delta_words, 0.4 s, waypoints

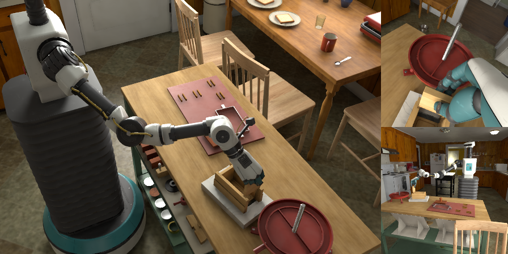R 229 1059 847, 25 95 19, 58 0 -81, 8, tips 15 33 125, 24 56 125, 7 56 126, -10 42 57, -22 41 53. Base. Camera 1244, 0 69 72, 100 -1 0

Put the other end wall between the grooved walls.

R left 1 down 11 tipaway 0 close 8t501509497i499496498m500495498r500499500l501499501 B500500499
